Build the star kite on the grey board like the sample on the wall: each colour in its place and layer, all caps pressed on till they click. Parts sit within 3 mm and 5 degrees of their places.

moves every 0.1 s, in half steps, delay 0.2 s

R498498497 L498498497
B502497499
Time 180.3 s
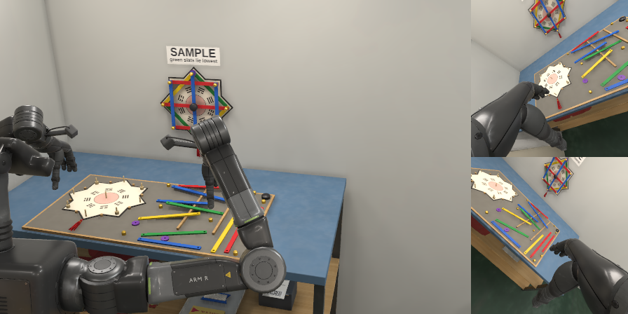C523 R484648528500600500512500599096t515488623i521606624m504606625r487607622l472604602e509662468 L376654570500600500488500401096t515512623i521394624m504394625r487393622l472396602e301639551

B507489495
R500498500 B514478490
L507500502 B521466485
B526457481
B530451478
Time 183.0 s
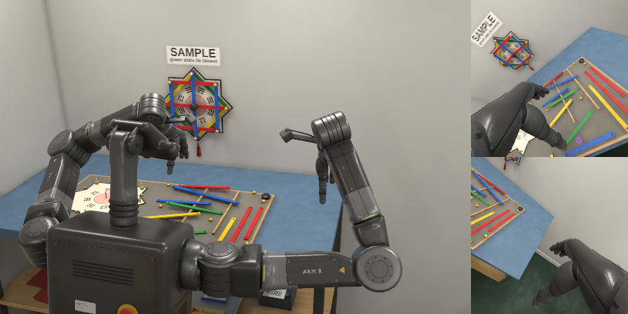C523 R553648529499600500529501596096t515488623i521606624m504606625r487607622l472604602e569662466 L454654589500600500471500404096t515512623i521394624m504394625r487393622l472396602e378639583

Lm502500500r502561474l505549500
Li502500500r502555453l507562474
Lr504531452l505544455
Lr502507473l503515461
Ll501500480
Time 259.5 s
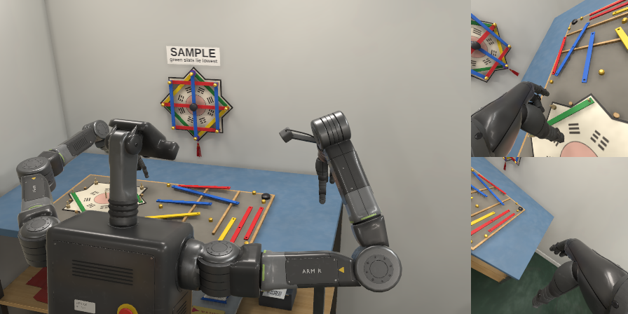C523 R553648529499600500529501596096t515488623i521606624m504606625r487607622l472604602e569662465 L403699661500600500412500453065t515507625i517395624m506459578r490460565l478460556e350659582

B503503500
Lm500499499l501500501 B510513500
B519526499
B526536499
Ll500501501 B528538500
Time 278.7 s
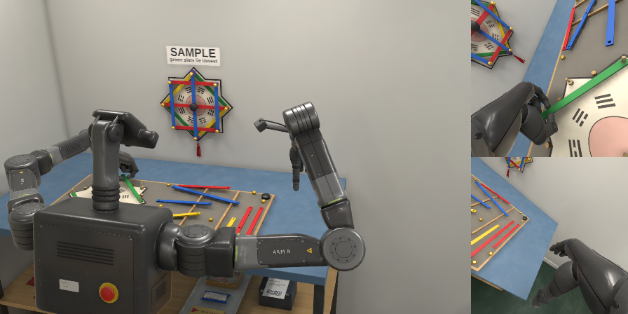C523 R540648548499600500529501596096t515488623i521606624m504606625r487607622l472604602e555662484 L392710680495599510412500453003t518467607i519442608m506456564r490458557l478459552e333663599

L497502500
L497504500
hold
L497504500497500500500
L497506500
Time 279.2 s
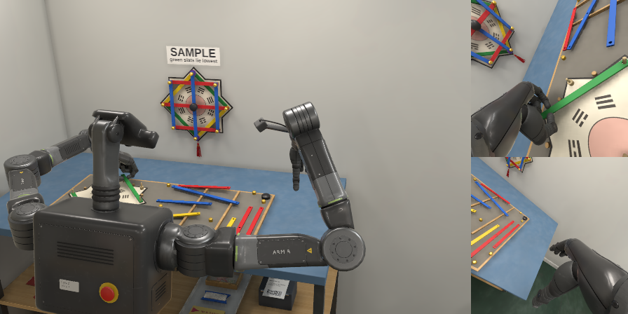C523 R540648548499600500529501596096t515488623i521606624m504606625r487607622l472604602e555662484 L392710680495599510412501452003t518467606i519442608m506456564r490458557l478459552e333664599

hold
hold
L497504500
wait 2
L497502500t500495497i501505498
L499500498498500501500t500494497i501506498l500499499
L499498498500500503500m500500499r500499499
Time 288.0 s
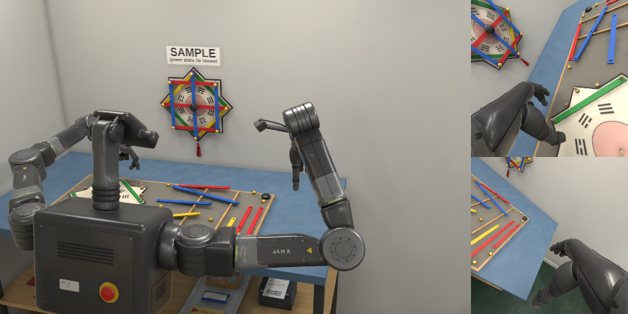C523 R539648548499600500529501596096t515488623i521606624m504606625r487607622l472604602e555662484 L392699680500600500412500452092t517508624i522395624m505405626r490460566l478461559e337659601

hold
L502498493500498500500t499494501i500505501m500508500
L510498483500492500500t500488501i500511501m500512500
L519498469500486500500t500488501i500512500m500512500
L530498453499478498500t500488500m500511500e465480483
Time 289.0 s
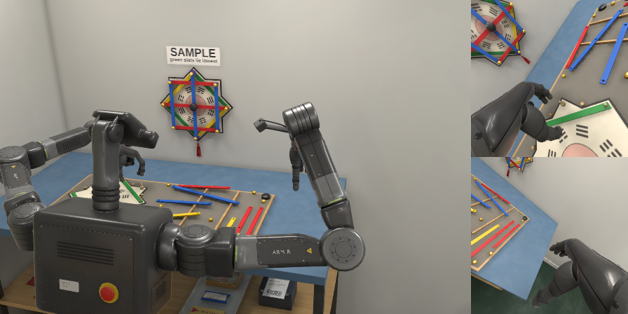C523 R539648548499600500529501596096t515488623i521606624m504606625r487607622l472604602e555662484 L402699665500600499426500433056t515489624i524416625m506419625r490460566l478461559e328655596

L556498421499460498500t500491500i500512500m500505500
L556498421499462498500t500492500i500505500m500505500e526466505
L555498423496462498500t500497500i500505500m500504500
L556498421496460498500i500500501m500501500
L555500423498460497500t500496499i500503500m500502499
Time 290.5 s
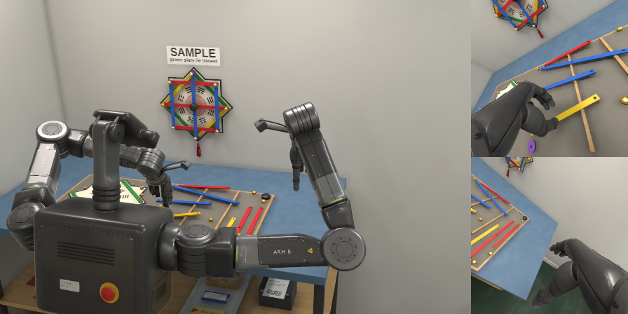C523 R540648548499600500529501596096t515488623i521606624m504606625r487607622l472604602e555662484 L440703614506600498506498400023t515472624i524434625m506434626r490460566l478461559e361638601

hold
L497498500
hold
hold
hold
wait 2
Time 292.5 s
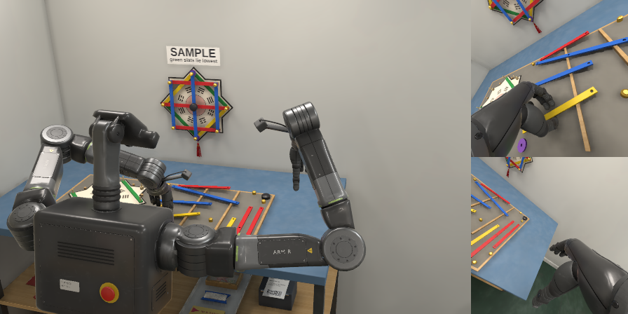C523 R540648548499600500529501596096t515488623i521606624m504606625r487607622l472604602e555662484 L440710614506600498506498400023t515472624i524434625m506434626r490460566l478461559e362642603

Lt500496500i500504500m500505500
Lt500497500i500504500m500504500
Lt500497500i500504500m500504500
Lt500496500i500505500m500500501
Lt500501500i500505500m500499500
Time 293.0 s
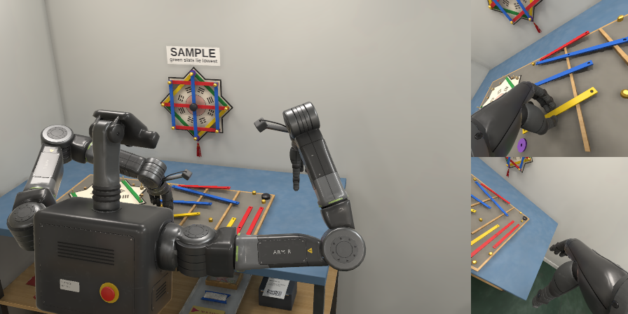C523 R540648548499600500529501596096t515488623i521606624m504606625r487607622l472604602e555662484 L440710614506600498506498400012t515468624i524440625m506441625r490460566l478461559e362642603

Li500505500
Lt500496499i499501499m500504498
Lt501490498i499501499m500505499r500499498l501500498
Lm500505499r500500497
Lt501492498i500502499l501500497
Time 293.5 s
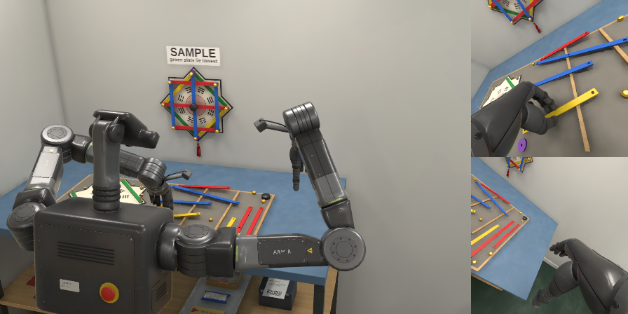C523 R540648548499600500529501596096t515488623i521606624m504606625r487607622l472604602e555662484 L440710614506600498506498400010t515468624i524444626m506442625r490460566l478461559e362642603

L497498500i500503499r500500497
Lt500497499m499503499l500500498
L497498500r500499498l500499498
L497494500r500499498
L497484500t500495499i499501500m500503499r500499498l500499498
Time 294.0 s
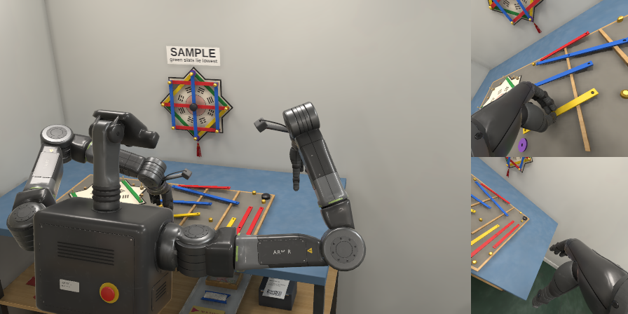C523 R540648548499600500529501596096t515488623i521606624m504606625r487607622l472604602e555662484 L440709614506600498506498400001t516461623i523446624m506445625r490460562l479461556e362642603

L497472500t500494498i499502499r500499497l500499498
L499468498m500504498l500499498
L499472498r500499498l500499498
L499484498r500499498
L497492500l500499499
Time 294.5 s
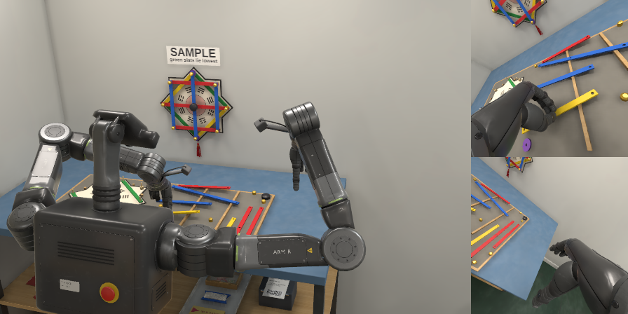C523 R540648548499600500529501596096t515488623i521606624m504606625r487607622l472604602e555662484 L440705614506600498506498400000t515460623i522448624m506445625r490459558l478459553e361640602

Lr499499499
Ll500500499
hold
Lr500499499
hold
L497490500
L497476500
L488466501500498500500e491480492
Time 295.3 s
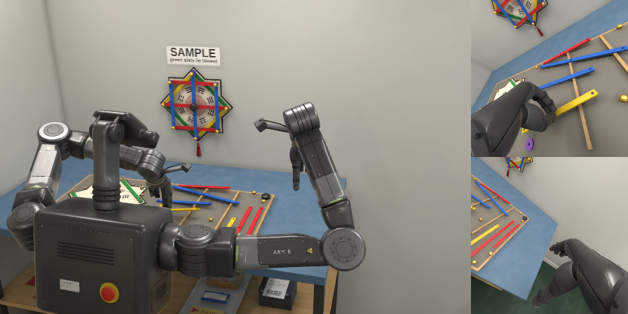C523 R540648548499600500529501596096t515488623i521606624m504606625r487607622l472604602e555662484 L440703614506600498506498400000t515460623i522448623m506445625r490457556l478458551e361639601

L475468506502494499500e480480490
L453478514503486500500
L429490522503480500500
L412494530504476502500
L398498533506472501500e429504485
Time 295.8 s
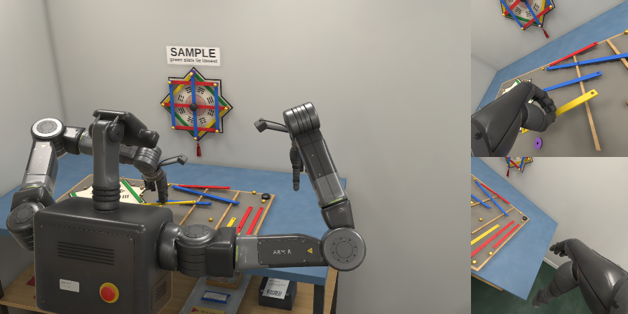C523 R540649547499600500529501596096t515488623i521606624m504606625r487607622l472604602e555662484 L435697615506600499511499401000t515460623i522448623m506445625r490457556l478458551e357636600

L395498533506470501500e431504481
L393498534507470502500e429504478
L396500534505470504500
L399498535505470504500
L412502530504474502500
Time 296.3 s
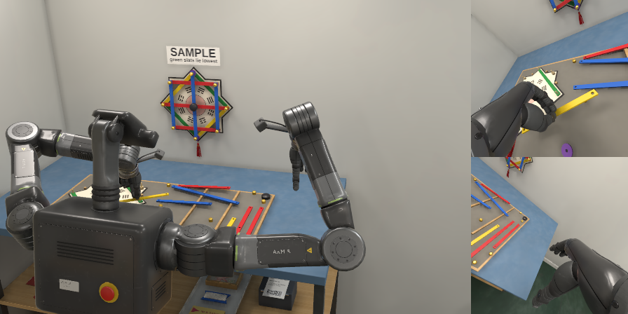C523 R539648548499600500529500596096t515488623i521606624m504606625r487607622l472604602e555662484 L411697624505600505534503406000t515460623i522448623m506444625r490457556l478458551e339637596

L429508522504480502500
L453514514502488503500
L478518507501494502500
L490516503e500504500
Le503500500
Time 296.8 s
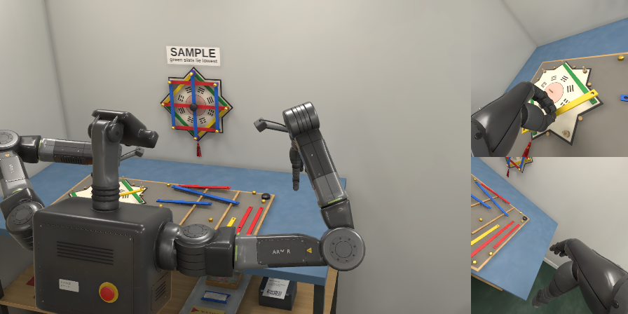C523 R539648548499600500529501596096t515488623i521606624m504606625r487607622l472604602e555662484 L391699631501600509551507415000t515460623i522448623m506444625r490457556l478458551e326641591

L499502498
hold
hold
hold
hold
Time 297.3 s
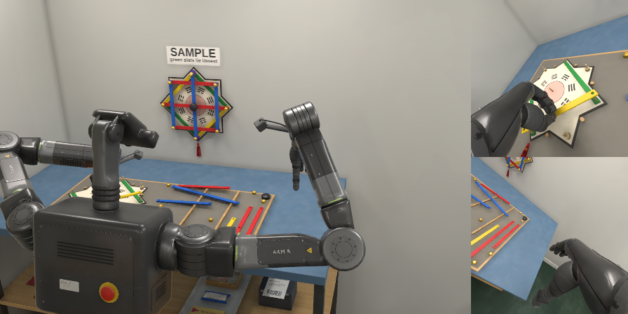C523 R540648548499600500529501596096t515488623i521606624m504606625r487607622l472604602e555662484 L390701631501600509552507415000t515460623i522448623m506444625r490457556l478458551e326642591

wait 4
L499498498503500500500
L498500497504498502500
L498500497504498502500
L498500497506500501500
L500500497506500501500
L499502496504500502500
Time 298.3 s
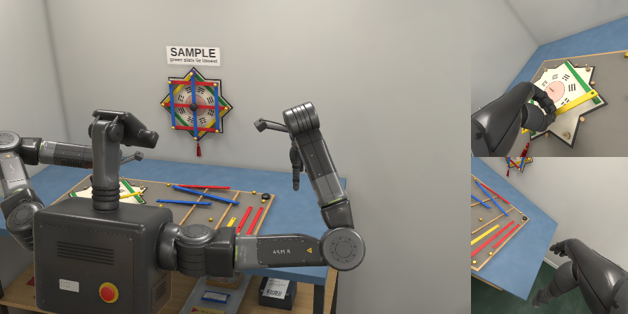C523 R540648548499600500529501596096t515488623i521606624m504606625r487607622l472604602e555662484 L390701631500599511553509416000t515460623i522448623m506444625r490457556l478458551e327642592

L499504498
L497508500501500502500
L497510500
L498512497
L499510498
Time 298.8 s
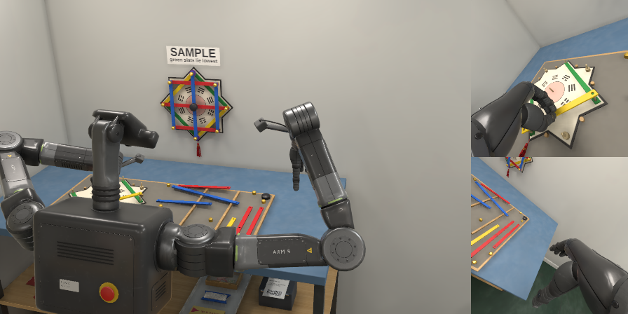C523 R540648548499600500529501596096t515488623i521606624m504606625r487607622l472604602e555662484 L390703631499599514553512416000t515460623i522448623m506444625r490457556l478458551e327642592

L499510498
L499510498
L499510498
L497510500
L497510500
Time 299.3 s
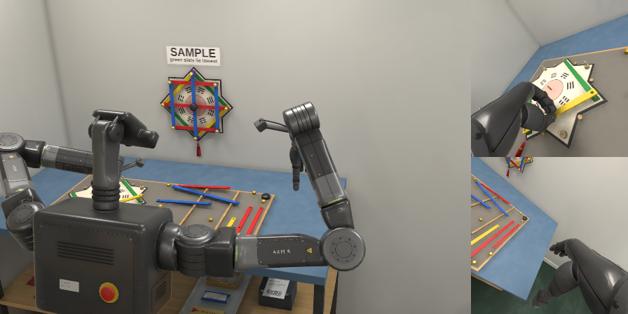C523 R540648548499600500529501596096t515488623i521606624m504606625r487607622l472604602e555662484 L390706631498599514553513416000t515460623i522448623m506445625r490457556l478458551e328644593

hold
hold
hold
L499500498t501494498
L499502498
Lt501498499i501498501m500502498r500501502l501500501
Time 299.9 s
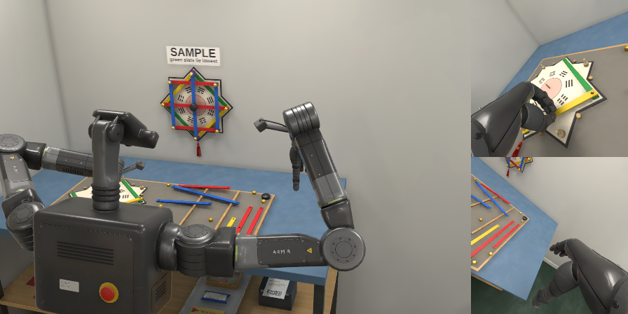C523 R540648548499600500529501596096t515488623i521606624m504606625r487607622l472604602e555662484 L390708631498599514553513416000t515460623i522448623m506445625r490457556l478458551e328645594

Lt500505501i501492502m500496500r500502505l501502505
Lt500510501i501489501m500492500r500504507l501503506
Li501491501m500492501r500502507l500501505
Lt500506501l500500502
Lr500499503l500500502
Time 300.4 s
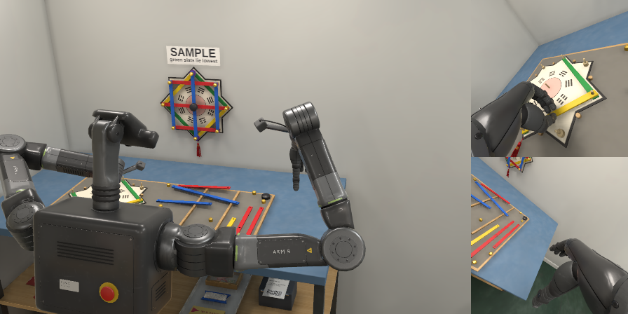C523 R540648548499600500529501596096t515488623i521606624m504606625r487607622l472604602e555662484 L390708631498599514553513416012t515466624i523440625m506439625r490460562l479461556e328645594

Li500499500r500500502
L497496500l500500502
L497482500l501500502e498486494
L499468498
L505456496502504499500
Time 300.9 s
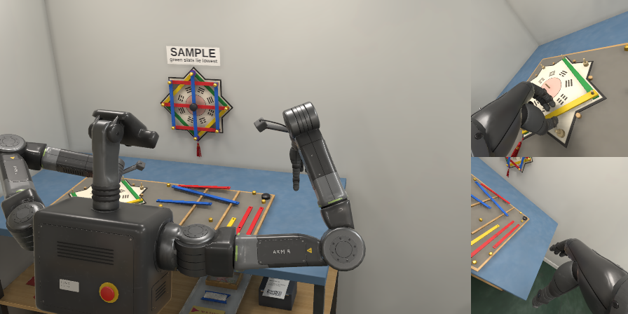C523 R540648548499600500529501596096t515488623i521606624m504606625r487607622l472604602e555662484 L390708631498599514553513416019t515470624i524436625m506436625r490460566l478461559e328645594

L510456493500508500500t500501500m500499500
L519468489500516500500
L528486484497522500500
L540496480497530500500
L548498474497536500500e507492502
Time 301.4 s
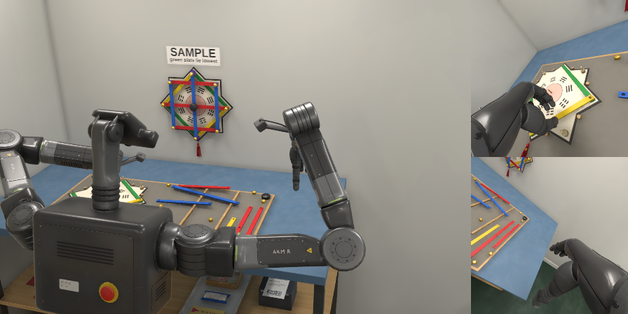C523 R540648548499600500529501596096t515488623i521606624m504606625r487607622l472604602e555662484 L394699629500599514544512411020t515471624i524436625m506436625r490460566l479461560e328641592

L553498474497540500500e511488502
L553496474497540500500
L553498474497540500500
L553498474497540500500
L553498474497540500500
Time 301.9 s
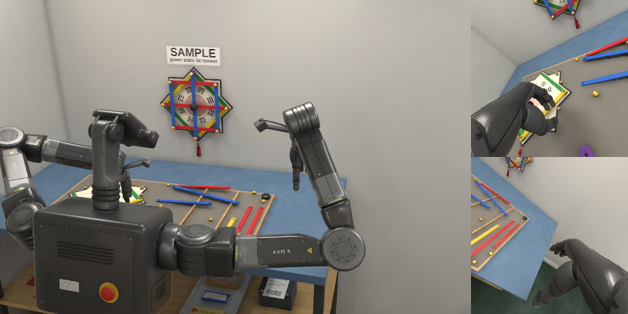C523 R540648548499600500529501596096t515488623i521606624m504606625r487607622l472604602e555662484 L406699623503599511516510402020t515471624i524436625m506435625r490460566l479461560e330639593

L553498474497540500500
L553498474498538501500e516496508
L553498474498540501500e520496507
L553498474498540501500e520496507
L553498474497540500500e519502509
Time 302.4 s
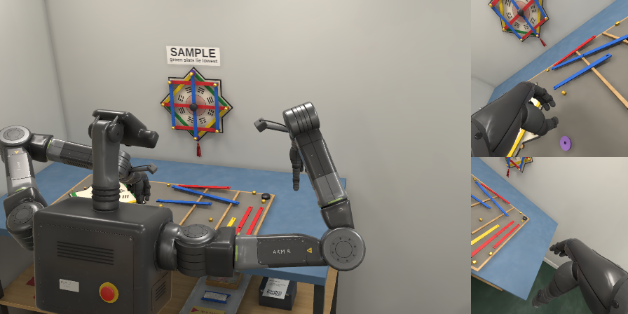C523 R540648548499600500529501596096t515488623i521606624m504606625r487607622l472604602e555662484 L421699617505600507481508402020t515471624i524436625m506435625r490460566l479461560e334639595

L551498475497538500500e522502509
L553498474498540501500e523502511
L553498474498540501500e529498509
L554498473498540501500
L554498475498538501500
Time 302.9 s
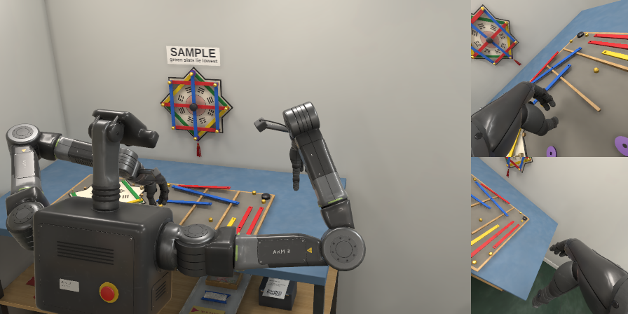C523 R540648548499600500529501596096t515488623i521606624m504606625r487607622l472604602e555662484 L435699610505600503448505415020t515471624i524436625m506435625r490460566l479461560e340639597

L554496475500540500500
L553498474498540501500
L553498474498540501500
L554498473498540501500e542502509
L554498473500540500500e543502508
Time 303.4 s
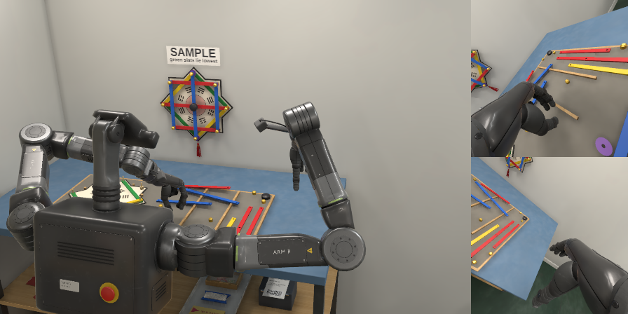C523 R540648548499600500529501596096t515488623i521606624m504606625r487607622l472604602e555662484 L450699603504600500420503441020t515471624i524436625m506435625r490460566l479461560e351640600

L554498473501540502500
L553498474501538502500
L553498474498538501500
L553496474498540501500
L553498474501540502500
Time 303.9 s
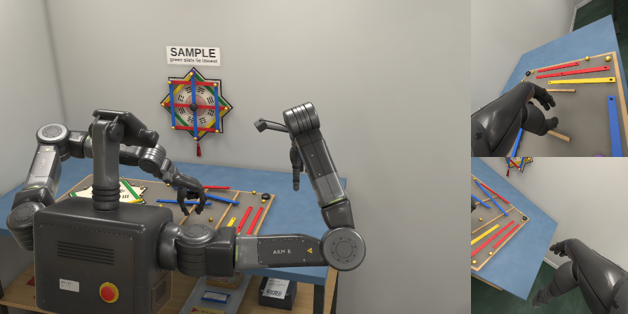C523 R540648548499600500529501596096t515488623i521606624m504606625r487607622l472604602e555662484 L463699597502600499405501468020t515471624i524436625m506435625r490460566l479461560e360641602

L554498473501540502500
L554498473501540502500
L553498474501540502500e566522499
L548498474501536502500
L543500478503532500500
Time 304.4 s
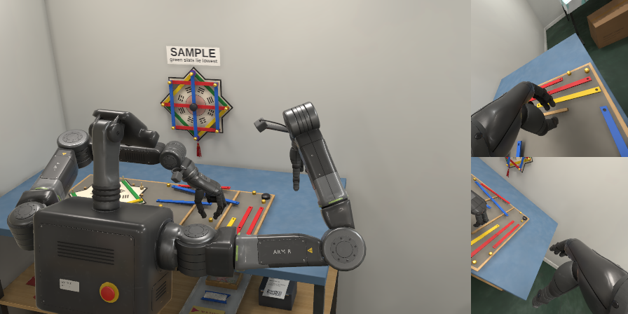C523 R540648548499600500529501596096t515488623i521606624m504606625r487607622l472604602e555662484 L479699590499600499400499506020t515471624i524436625m506435625r490460566l479461560e378647603

L534512482502526499500
L522524486500518500500
L511528492500510500500
L505524496
L499514498
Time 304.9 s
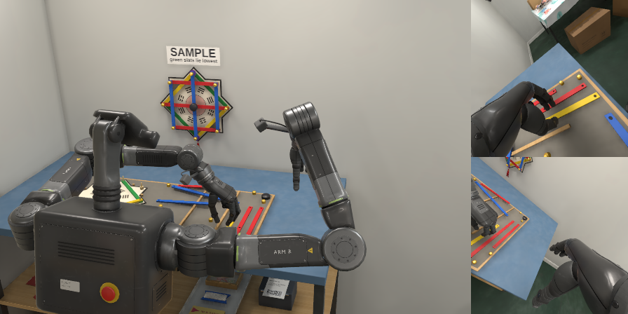C523 R540648548499600500529501596096t515488623i521606624m504606625r487607622l472604602e555662484 L487703586498600500403498526020t515471624i524436625m506435625r490460566l479461560e387653603

L497506500
hold
hold
hold
L498506497
L498514497500502500500
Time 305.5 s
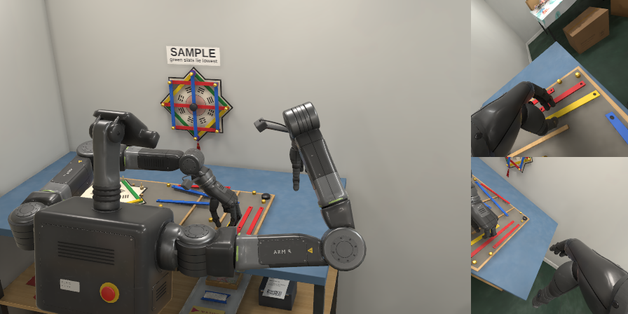C523 R540648548499600500529501596096t515488623i521606624m504606625r487607622l472604602e555662484 L487706586498600501404498527020t515471624i524436625m506435625r490460566l479461560e388655603

L498520497
L499518498
L499516498e504502499
L497510500
L497504500
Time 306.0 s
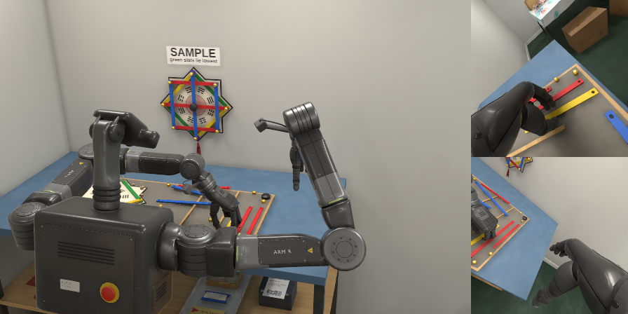C523 R540648548499600500529501596096t515488623i521606624m504606625r487607622l472604602e555662484 L487711586498600500404498527020t515471624i524436625m506435625r490460566l479461560e388657603

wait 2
Lt500497500i500502500m500503500
Lt500494500i500505500m500505500
Lm500505500
Lt500495500i500505500m500505500
Lt500495500i500505500m500505500
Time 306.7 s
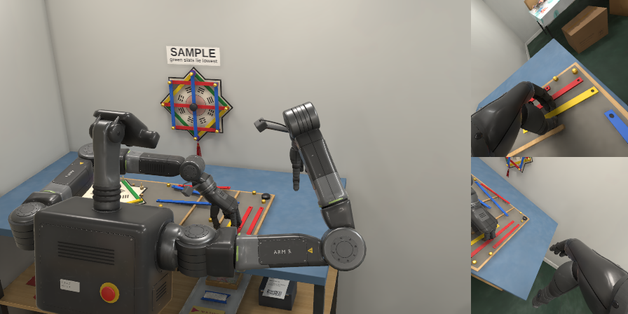C523 R540648548499600500529501596096t515488623i521606624m504606625r487607622l472604602e555662484 L487711586498600501404498527016t515469625i524438625m506438625r490460566l479461560e388657603

Lt500500499i500505500m500501500
Lt500497499i499501499m500502499
Lt500493498i499502499m500504498r500500498l500500499
Lt501491498i499502499r500500497l500500497
hold
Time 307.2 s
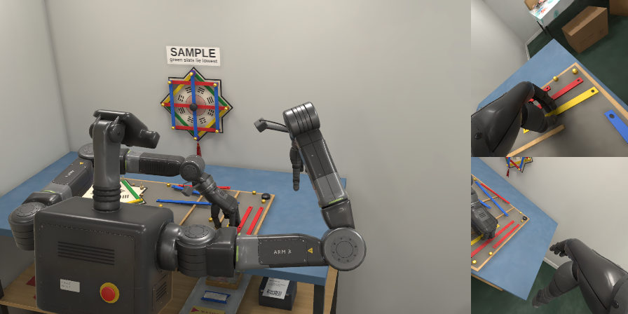C523 R540648548499600500529501596096t515488623i521606624m504606625r487607622l472604602e555662485 L487711586498600500404498527008t515466624i524443625m506442626r490460566l479461560e388657603

Li499504499m500504498r500500497l500500497
Lr500500497
L497498500l500499498
Lt500496498r500499498l500499498
L497494500t500495498i500502499m499503499r500499498l501499498
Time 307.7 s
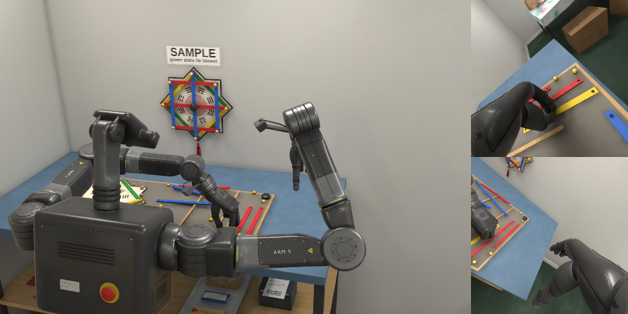C523 R540648548499600500529501596096t515488623i521606624m504606625r487607622l472604602e555662484 L487711586498600501404498527000t516460623i523445625m507444624r490460561l479461556e388657603

L496484498t500493498i500502499m499504499r500499498l501499498
L498472497r500499497l500499498
L499468498t501494498
L499472498l500499498
L497482500r500499499
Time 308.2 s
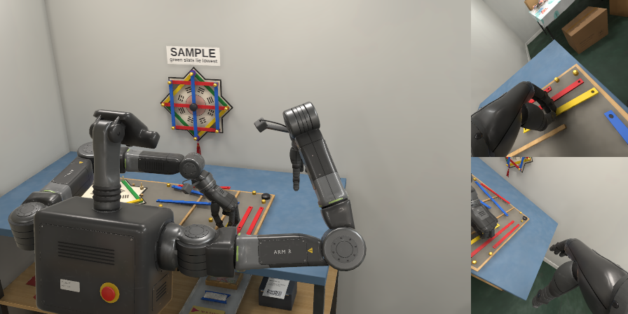C523 R540648548499600500529501596096t515488623i521606624m504606625r487607622l472604602e555662485 L487708586498600500404498527000t515459623i523446624m506443625r490459558l479459553e388655603

hold
Lr499499499
hold
hold
L499482498
L497466500500498500500
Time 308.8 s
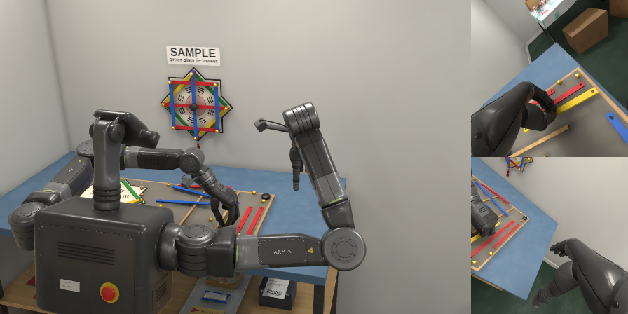C523 R540648548499600500529501596096t515488623i521606624m504606625r487607622l472604602e555662485 L487705586498600500404498527000t515459623i523446624m506443625r490458556l478458551e388654603

L488458504500494500500
L477462512500488500500
L461476524500480500500e458472504
L447488536500472497500e442474505
L435498543499466498500e429476505
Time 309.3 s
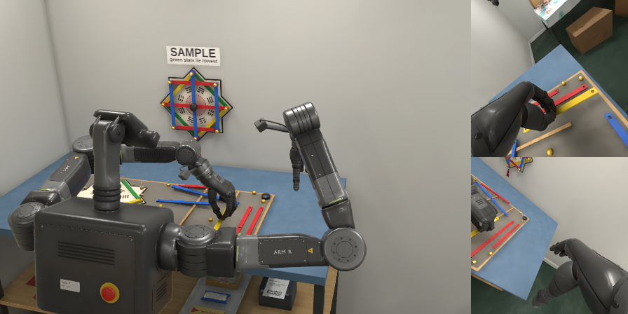C523 R540648548499600500529501596096t515488623i521606624m504606625r487607622l472604602e555662485 L483697589498600500402498519000t515459623i523446624m506443625r489458556l478458551e383649603

L428498548499462498500e425480503
L427498549500458500500
L427498549502458499500
L427498549502460499500r500499499
L427498549500460500500e436486490
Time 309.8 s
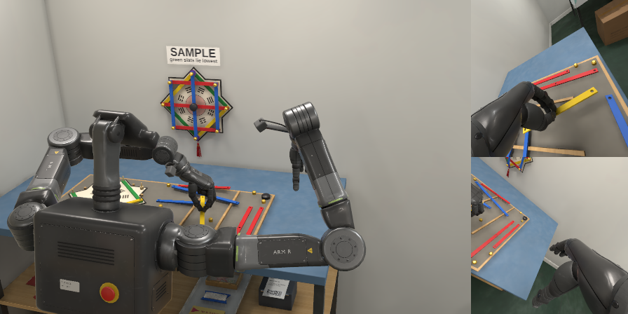C523 R540648548499600500529501596096t515488623i521606624m504606625r487607622l472604602e555662484 L466697601499600500401499486000t515459623i523447624m506443625r490458556l478458551e364644603

L425496550500460500500e435482486
L425498550500460500500
L425498550502458499500
L427498549502458499500
L427498549502460499500
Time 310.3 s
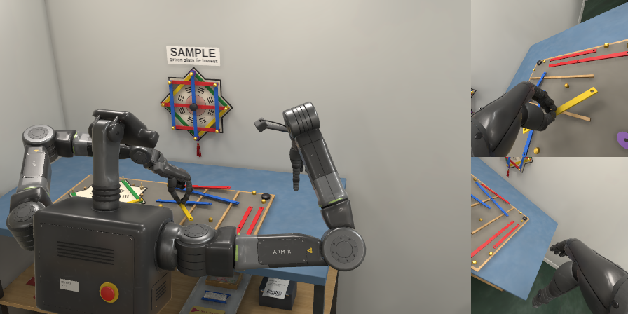C523 R540648548499600500529501596096t515488623i521606624m504606625r487607622l472604602e555662484 L448697614501600500412501452000t515458623i523447624m506443626r490457556l478458551e347641600

L425498550500460500500e449496481
L425498550500460500500
L427498549502458499500
L427498549502458499500
L425498550502458499500
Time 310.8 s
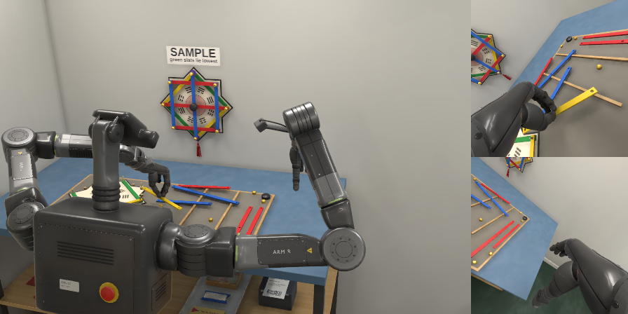C523 R540648548499600500529501596096t515488623i521606624m504606625r487607622l472604602e555662484 L430697627502600501435502424000t515458623i523447624m506443626r490457556l478458551e334641595

L425498550500460500500e467498482
L427498549501460502500
L427498549503458500500
L428498548503460500500
L427498549502460499500
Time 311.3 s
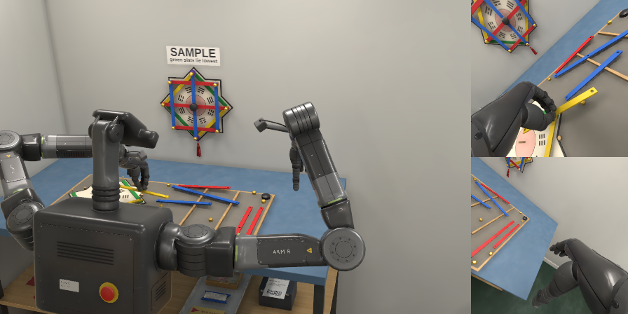C523 R540648548499600500529501596096t515488623i521606624m504606625r487607622l472604602e555662484 L411697640502600502466503406000t515458623i523447624m506443626r490457556l478458551e326642591

L425498550502458499500
L427498549503458500500e490500493
L427498549501458502500e494496495
L427498549501460502500e495500496
L427498549503460500500e497504500
